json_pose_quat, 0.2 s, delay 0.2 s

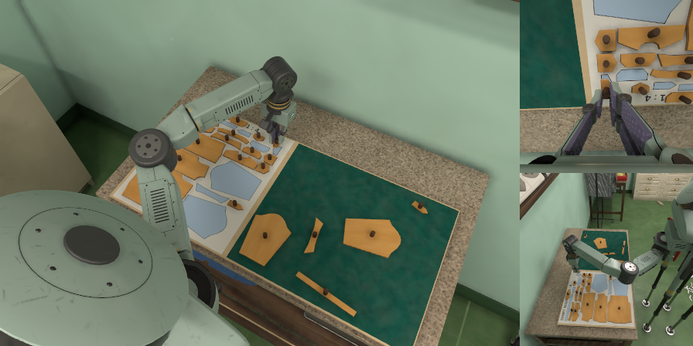R 777 159 73, 0 -1 -100, -7 100 0, 11. Base. Camera 136 -262 1042, 44 34 -84, 59 -81 -2
{"arm": {"position": [0.777, 0.159, 0.073], "rotation": [0.001, 0.034, -0.999, 0.002], "gripper": 0.011}, "base": [0.000, 0.000, 0.000]}

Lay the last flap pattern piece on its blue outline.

{"arm": {"position": [0.778, 0.158, 0.071], "rotation": [0.000, 0.033, -0.999, 0.001], "gripper": 0.000}}
